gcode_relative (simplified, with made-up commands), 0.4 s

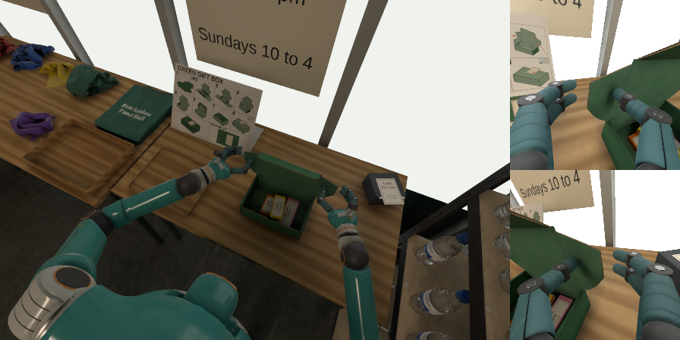R 619 -179 174, 87 44 -19, 43 -90 -10, 52, tips 0 -35 145, 12 34 146, -12 34 146. L 609 159 180, 90 -40 -19, -39 -92 7, 53, tips 0 36 146, 12 -35 147, -12 -35 147. Base. Camera 128 -106 904, 51 23 -83, 44 -90 2

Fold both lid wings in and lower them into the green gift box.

T1 G91 G1 X1.7 Y29.2 Z-2.2 A-0.8 B0.0 C-3.9 S52.2
T2 G91 G1 X2.8 Y-28.0 Z-3.8 A0.8 B0.0 C4.2 S53.5
